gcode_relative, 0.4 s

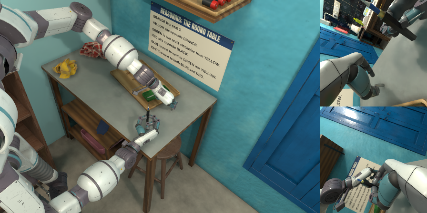R 570 193 105, 13 96 25, 99 -14 2, 0, tips 24 43 134, 27 68 136, 8 56 79. L 709 290 72, 41 32 -85, -62 79 0, 20, tips 22 -30 153, 23 -86 155, 9 -54 93. Base. Camera 368 -681 1110, 20 67 -72, 98 -20 8

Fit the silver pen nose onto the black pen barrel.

T2 G91 G1 X15.3 Y13.9 Z-32.3 A0.0 B0.0 C0.0 S13.5
T2 M100 (thumb) -0.1 -3.3 -0.3
T2 M100 (index) 0.1 3.3 -0.4
T2 M100 (middle) 0.9 0.0 0.8
